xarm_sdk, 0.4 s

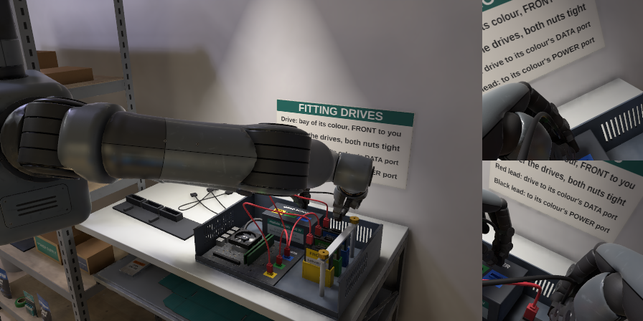R 711 -161 161, -1 32 -95, 92 38 12, 1, tips 17 38 123, 24 56 124, 6 56 124, -14 43 56. L 710 -25 138, 26 -23 -94, -93 -33 -18, 1, tips 17 -39 123, 24 -57 124, 6 -56 124, -14 -43 56. Base. Camera 9 -790 636, 51 79 -34, 83 -55 -3
right.set_servo_cartesian([711.1, -161.1, 161.0, 173.0, -17.6, 114.4])
right.set_gripper_position(12)
right.move_thumb(16.7, 37.9, 123.1)
right.move_index(24.3, 55.9, 124.3)
right.move_middle(5.6, 55.7, 124.0)
right.move_ring(-13.6, 42.9, 56.4)
left.set_servo_cartesian([709.9, -25.4, 137.7, -169.2, -17.4, -73.9])
left.set_gripper_position(12)
left.move_thumb(16.7, -38.5, 122.5)
left.move_index(24.4, -56.9, 124.3)
left.move_middle(5.6, -55.8, 124.3)
left.move_ring(-13.6, -43.0, 56.3)
base.move(0.0, 0.0, 0.0)

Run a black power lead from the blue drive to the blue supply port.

right.set_servo_cartesian([711.8, -158.9, 151.2, 172.9, -17.6, 114.0])
right.set_gripper_position(0)
right.move_thumb(24.7, 80.3, 97.9)
right.move_index(21.3, 26.3, 106.5)
right.move_middle(5.6, 33.0, 109.8)
right.move_ring(-13.5, 43.0, 56.5)
left.set_servo_cartesian([710.5, -28.0, 128.2, -169.2, -17.5, -74.0])
left.set_gripper_position(0)
left.move_thumb(24.7, -83.5, 92.5)
left.move_index(22.4, -32.6, 112.1)
left.move_middle(5.6, -32.4, 109.4)
left.move_ring(-13.5, -43.1, 56.2)
